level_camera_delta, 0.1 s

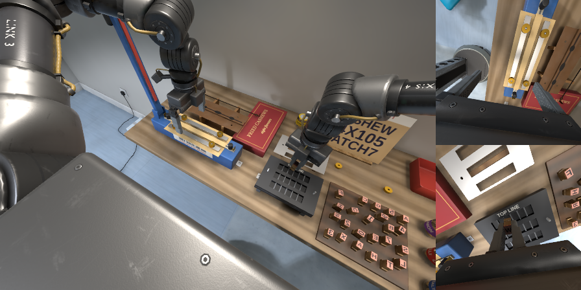R 263 516 310, 0 100 0, 70 0 -71, 14. L -88 413 422, 0 100 0, 53 0 85, 110. Base. Camera 622, 0 80 60, 100 0 0

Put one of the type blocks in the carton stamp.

R474501513501479500486 L500500500 B500500500
